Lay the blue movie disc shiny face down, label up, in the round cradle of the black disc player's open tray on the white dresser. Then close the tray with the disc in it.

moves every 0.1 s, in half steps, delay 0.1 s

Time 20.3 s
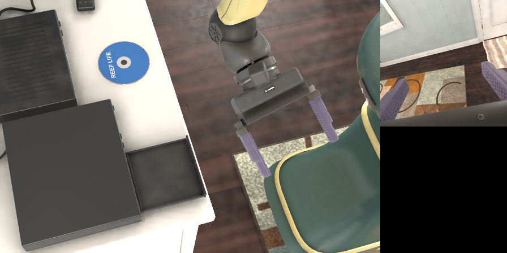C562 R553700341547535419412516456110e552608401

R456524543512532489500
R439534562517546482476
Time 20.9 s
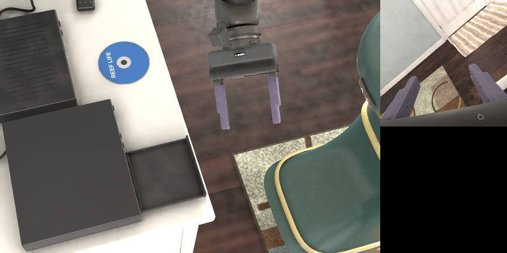C562 R533711362510544411407537508076e551611412

R420552593513566473500
R421552592511566473489
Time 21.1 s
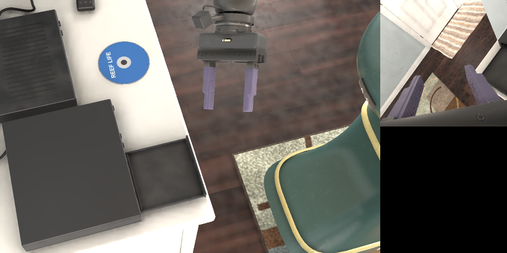C562 R524716372492549413417545533064e550613417

R422556590508566474500
R422560590505566472487
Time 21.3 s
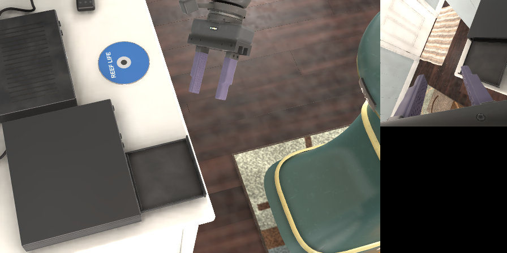C562 R516722382476554419433551554053e549615421

R424562591501568469500
R427562590499570470488
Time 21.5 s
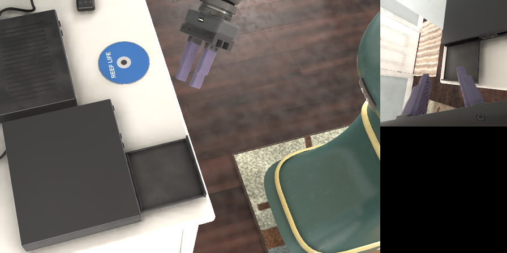C562 R507728392463558427455557568040e547619424

R428564589493570471500
R429566587489572471500
